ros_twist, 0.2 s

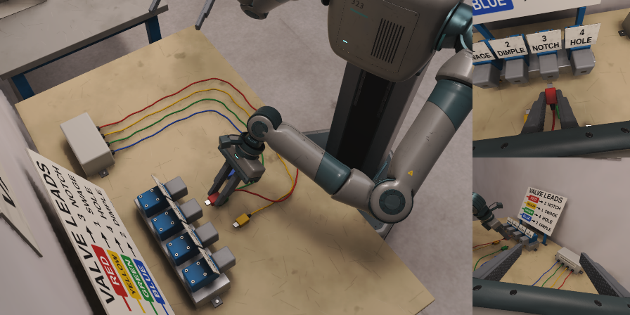R 337 -491 1125, 93 23 -28, 26 -96 8, 128. L 626 -137 901, 53 -20 -83, -35 -94 0, 23. Camera 1082 281 2044, -43 -33 -84, -59 80 -1

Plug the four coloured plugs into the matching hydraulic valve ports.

right_twist: {linear: {x: 0.000, y: 0.000, z: 0.000}, angular: {x: 0.00, y: 0.00, z: 0.00}}
right_gripper: {position: 0.128}
left_twist: {linear: {x: 0.000, y: 0.000, z: 0.000}, angular: {x: 0.00, y: 0.00, z: 0.00}}
left_gripper: {position: 0.000}
